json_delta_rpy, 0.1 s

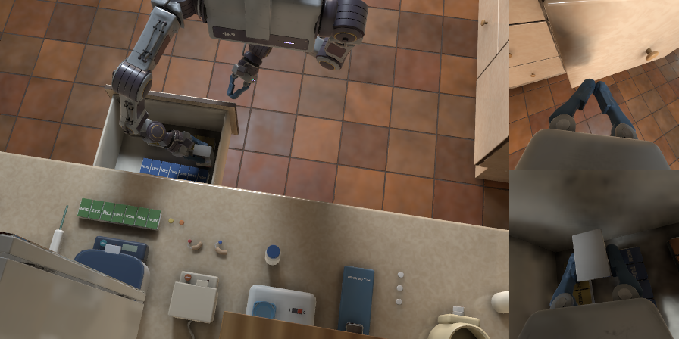R 323 -149 90, 0 77 -64, 100 1 0, 35. L 120 -85 127, 72 -39 -57, -51 -86 -6, 0. Base. Camera 857 136 1602, -32 -7 -95, -17 98 -1

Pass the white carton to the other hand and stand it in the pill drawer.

{"right": {"grip": 0.00}, "left": {"position": {"x": 2.0, "y": -3.1, "z": 4.1}, "rotation": {"roll": -0.1, "pitch": 0.2, "yaw": 0.2}}}
